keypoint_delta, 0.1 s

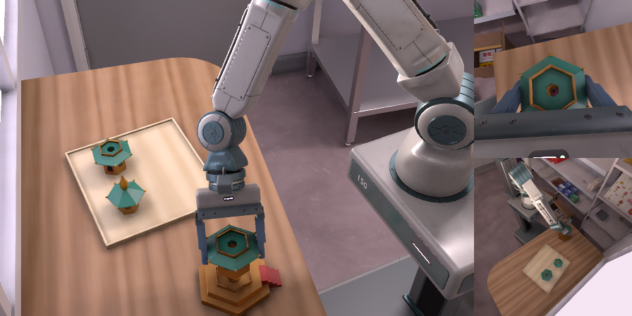R -13 884 647, 8 81 -59, -99 1 -12, 90. Camera 1805, 0 70 71, 100 1 0

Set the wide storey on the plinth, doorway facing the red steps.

R500513500493501498506500500
